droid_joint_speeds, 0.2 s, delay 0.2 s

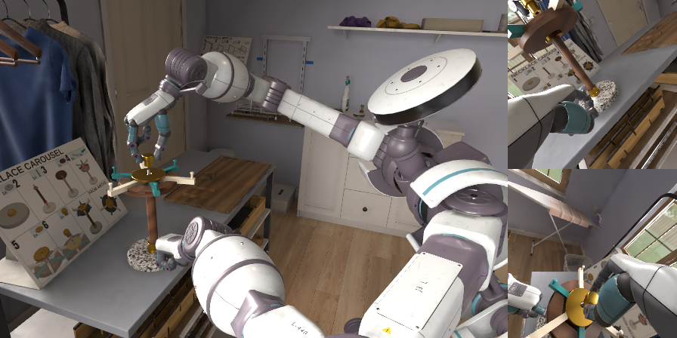R joints 142 37 -84 95 87 -71 28, 812 -42 1132, 3 0 -100, 85 53 2, 13, tips 22 36 153, 23 82 154, 9 56 79. L joints 118 53 -91 118 53 -44 41, 740 69 838, 17 -13 -98, -77 60 -21, 0, tips 45 -96 117, 40 -136 150, 8 -50 80. Torso joints 299. Base. Camera 538 864 1469, 0 -93 -37, -100 -1 4

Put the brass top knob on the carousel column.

[-0.05, 0.00, -0.01, 0.05, -0.06, 0.04, 0.04, 1.00, 0.000, 0.000, 0.000, 0.000, 0.000, 0.000, 0.000, 0.000, 0.000, 0.00, 0.00, 0.00, 0.00, 0.00, 0.00, 0.00, 1.00, 0.000, 0.000, 0.000, 0.000, 0.000, 0.000, 0.000, 0.000, 0.000, 0.000, 0.000, 0.000, 0.00]
